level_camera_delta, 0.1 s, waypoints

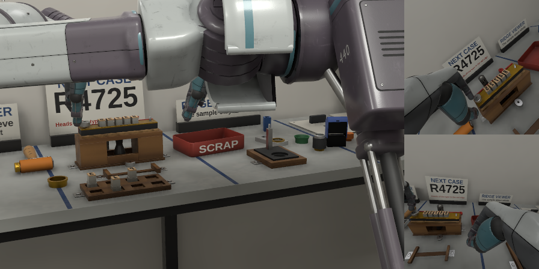R -37 300 1431, -42 91 -1, -4 -1 100, 0, tips 21 49 153, 25 67 155, 9 54 92. L -308 306 1440, -1 100 7, 17 7 -98, 11, tips 22 -35 153, 24 -80 155, 8 -54 93. Base. Camera 1240, 0 24 97, 100 1 0

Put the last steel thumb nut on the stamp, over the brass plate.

R493502499501488494513t500483500i498517500m500500501 L500500500500500500501t500500500i500500501m500500500 B500500500
